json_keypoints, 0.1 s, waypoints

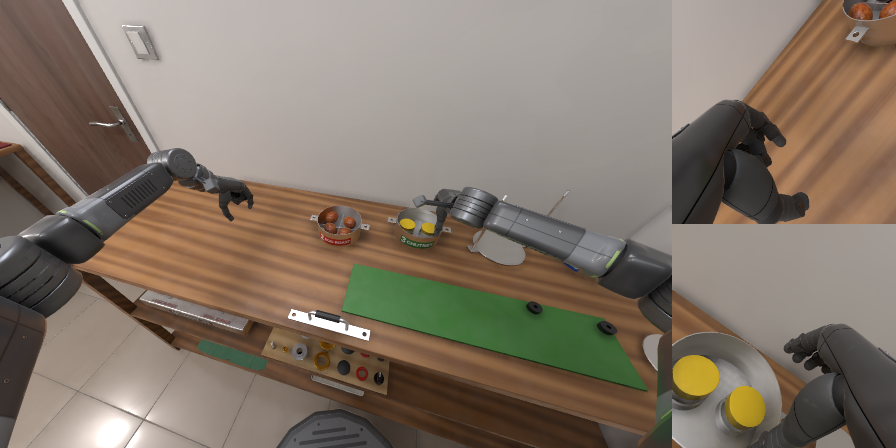R 595 -374 94, 27 -12 -96, 90 -33 29, 96, tips 15 -11 123, 21 104 125, 4 101 126, -14 99 123, -28 96 106. L 671 227 98, 0 0 -100, -76 65 0, 35, tips 15 -12 124, 15 -81 125, 6 -43 74, -10 -40 66, -21 -39 60. Base. Head -6 39. Camera 110 -9 540, 73 -8 -68, -10 -99 1
{"right": {"points": [562.3, -359.6, 208.6, 542.7, -354.4, 76.9, 646.8, -392.6, 110.9], "thumb": [14.9, -11.2, 123.3], "index": [20.9, 104.2, 124.7], "middle": [4.2, 100.6, 126.1], "ring": [-13.5, 99.0, 123.0], "little": [-28.4, 96.0, 106.2]}, "left": {"points": [671.1, 226.5, 218.0, 649.9, 244.7, 98.0, 691.9, 208.4, 97.9], "thumb": [14.7, -12.0, 124.3], "index": [14.8, -81.4, 125.4], "middle": [6.4, -43.5, 74.2], "ring": [-9.6, -39.9, 65.9], "little": [-20.9, -39.1, 59.7]}, "base": [0.0, 0.0, 0.000], "head": [-0.102, 0.683]}

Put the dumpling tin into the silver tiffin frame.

{"right": {"points": [562.2, -359.2, 207.5, 542.5, -354.0, 75.8, 646.7, -392.1, 109.8], "thumb": [14.7, -12.3, 123.7], "index": [21.1, 105.8, 124.3], "middle": [3.7, 106.8, 125.9], "ring": [-12.8, 107.2, 121.6], "little": [-28.0, 103.8, 102.5]}, "left": {"points": [671.2, 226.7, 217.2, 650.0, 245.1, 97.2, 692.5, 208.4, 97.2], "thumb": [14.7, -12.1, 124.3], "index": [14.8, -81.6, 125.4], "middle": [6.4, -43.5, 73.7], "ring": [-9.7, -39.9, 65.9], "little": [-21.6, -39.3, 59.0]}, "base": [0.1, 0.6, 0.000], "head": [-0.119, 0.684]}
